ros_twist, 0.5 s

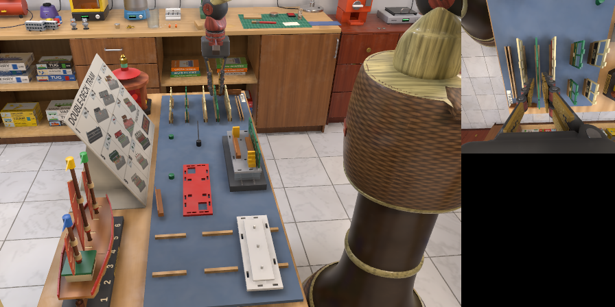R 629 -243 98, 0 0 -100, 96 27 0, 18. Base. Camera 362 1057 711, 13 -82 -56, -99 -17 1

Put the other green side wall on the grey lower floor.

twist: {linear: {x: 0.001, y: 0.002, z: -0.059}, angular: {x: 0.00, y: 0.00, z: 0.00}}
gripper: {position: 0.018}
cmd_vel: {linear: {x: 0.000, y: 0.000}, angular: {z: 0.000}}
